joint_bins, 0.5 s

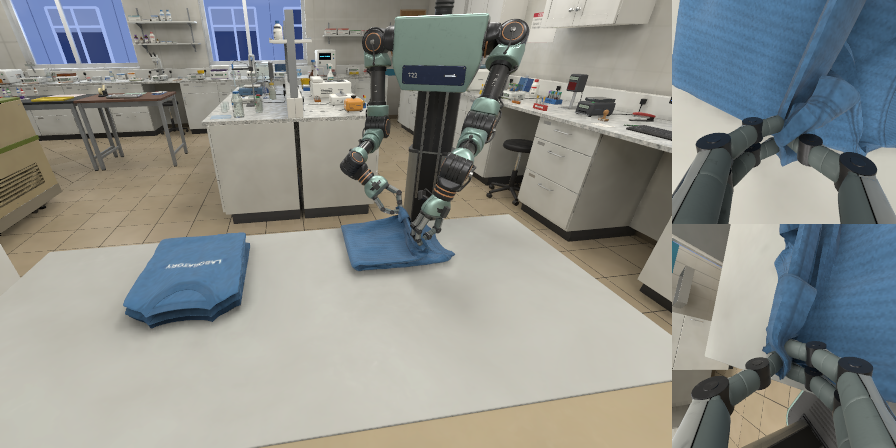R joints 1 -5 83 47 -84 52, 422 -18 884, 3 79 -62, 54 -53 -65, 0, tips 0 -9 143, 12 8 145, -12 7 144. L joints 31 -8 55 8 -78 -39, 605 103 886, 13 -27 -95, -73 63 -28, 0, tips 0 9 143, 12 -8 145, -12 -10 145. Torso joints 866. Base. Camera 1488 222 1412, -80 -37 -48, -41 91 -1

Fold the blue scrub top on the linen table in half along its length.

130 127 109 137 135 116 0 128 128 128 128 128 128 128 128 128 124 129 125 119 131 116 0 128 128 128 128 128 128 128 128 128 128 128 128 128
